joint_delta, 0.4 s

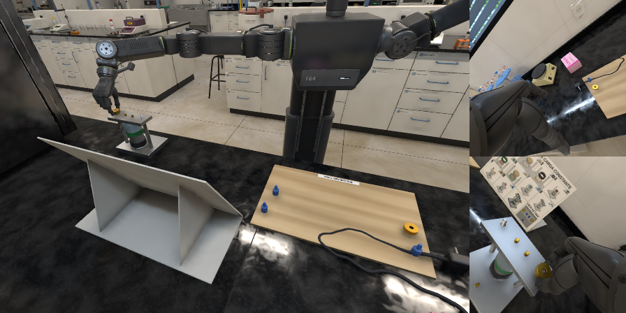R joints 89 103 -89 45 123 -72 -62, 256 -768 1060, 1 1 -100, 100 -2 1, 17, tips 12 17 105, 13 56 106, 6 38 58, -9 34 52, -18 34 47. L joints -6 117 29 121 99 -66 46, 444 289 1239, 0 0 -100, -100 0 0, 81, tips 13 10 103, 18 -89 104, 3 -90 105, -11 -90 102, -24 -88 86. Torso joints 772. Base. Camera 993 -233 1424, -79 -11 -60, -11 99 -5

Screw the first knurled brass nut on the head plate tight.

R500501501501499500501505t501498500i500505500m500499502r500500502l500500501 B500500500
